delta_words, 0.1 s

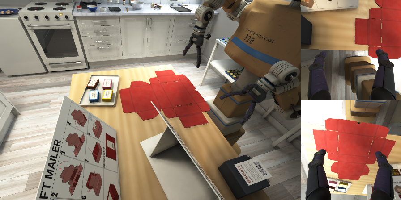R 266 399 767, 0 100 0, 36 0 -93, 126, tips 0 -74 146, 0 74 147. L 423 479 454, -47 88 -6, -33 -12 94, 126, tips 0 75 146, 0 -74 147. Base. Camera 1465, 5 70 71, 100 -6 0

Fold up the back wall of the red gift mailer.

R right 0 tipaway 0 L right 0 B500455477
